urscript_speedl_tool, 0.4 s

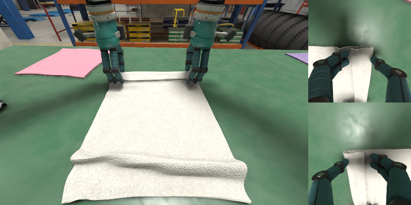R 117 192 349, -4 100 6, 2 6 -100, 51, tips 0 -35 145, 12 33 146, -12 33 147. L -112 193 348, 5 100 5, 1 -5 100, 50, tips 0 35 146, 12 -33 147, -12 -33 147. Base. Head 0 43. Camera 1039, 0 68 73, 100 0 0

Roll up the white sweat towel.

speedl(in_tool([-0.003, 0.015, -0.005, -0.23, -0.01, 0.01]), a=5) # right
rq_move(153) # right
set_thumb([0.000, 0.000, 0.000]) # right
set_index([0.000, 0.000, 0.000]) # right
set_middle([0.000, 0.000, 0.000]) # right
speedl(in_tool([-0.001, -0.014, -0.005, 0.22, -0.01, -0.01]), a=5) # left
rq_move(152) # left
set_thumb([0.000, 0.000, 0.000]) # left
set_index([0.000, 0.000, 0.000]) # left
set_middle([0.000, 0.000, 0.000]) # left
set_base([0.000, 0.000, 0.000])
set_head([0.00, 0.00])
